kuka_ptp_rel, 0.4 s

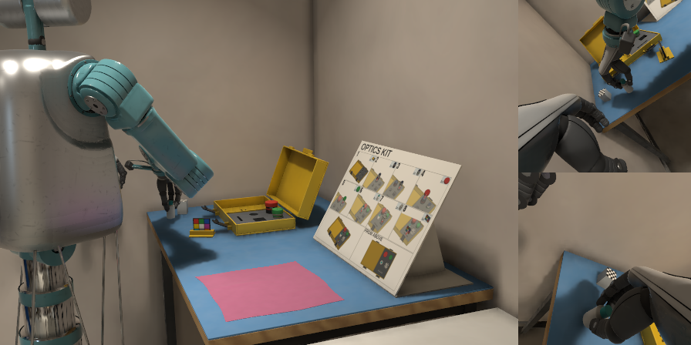R joints 46 8 -67 91 14 -76 50, 470 44 55, -1 0 -100, 94 33 0, 19, tips 15 30 124, 21 64 125, 4 64 125. L joints 2 21 -6 139 26 -93 1, 363 198 123, 0 0 -100, -91 41 0, 56, tips 15 -11 124, 21 -82 125, 4 -82 125. Torso joints 381. Base. Camera -705 -1182 480, 79 59 -19, 59 -81 -3

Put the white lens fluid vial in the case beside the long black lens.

R: PTP_REL {A1 2.70, A2 10.60, A3 4.78, A4 4.36, A5 8.93, A6 2.21, A7 -6.26}
R: GRIP(4.1)
L: PTP_REL {A1 -0.07, A2 0.02, A3 0.05, A4 -0.02, A5 0.03, A6 0.08, A7 -0.04}
L: GRIP(55.8)
